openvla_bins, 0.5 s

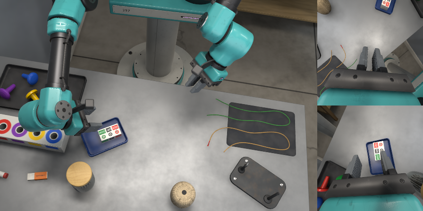R -206 42 1043, 61 7 79, 39 83 -39, 51. L 108 -60 1021, -53 63 57, -54 -77 35, 15. Camera 1071, 5 -44 -90

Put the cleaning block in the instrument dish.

124 122 125 128 128 128 137 128 128 128 128 128 128 42
